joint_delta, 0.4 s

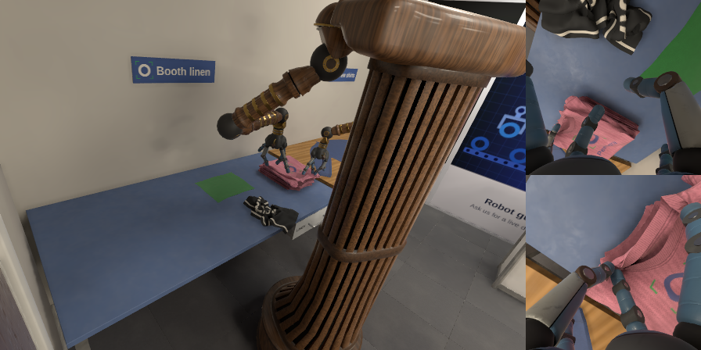R joints 43 60 -117 80 69 -58 23, 617 -179 909, -6 12 -99, 91 41 0, 0, tips 0 -11 182, 125 0 172, 0 7 182, -126 0 172. L joints 67 50 -112 117 45 -93 -18, 495 201 1047, 0 1 -100, -25 97 1, 51, tips 0 35 179, 146 0 157, 0 -35 179, -146 0 158. Torso joints 668. Base. Camera -797 789 1703, 82 -34 -47, -31 -94 14

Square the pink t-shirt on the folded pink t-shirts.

R512493488501492508497500t500540470i491500505m500446455r509500504 L500500500500500500500499t500500500m501500500 B500500500
